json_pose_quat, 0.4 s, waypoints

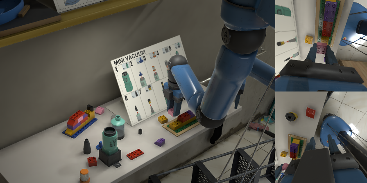R 261 -240 91, 0 0 -100, -95 -30 0, 44. L 425 -45 88, 1 0 -100, -96 29 -1, 30. Base. Camera -319 1255 1132, 49 -68 -54, -80 -60 3
{"right": {"position": [0.261, -0.240, 0.091], "rotation": [0.000, -0.806, 0.592, 0.000], "gripper": 0.044}, "left": {"position": [0.425, -0.045, 0.088], "rotation": [0.004, -0.598, 0.802, -0.002], "gripper": 0.030}, "base": [0.000, 0.000, 0.000]}

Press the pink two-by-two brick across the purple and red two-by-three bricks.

{"right": {"position": [0.262, -0.240, 0.091]}, "left": {"position": [0.399, -0.111, 0.096], "rotation": [-0.002, -0.622, 0.783, -0.001], "gripper": 0.018}}
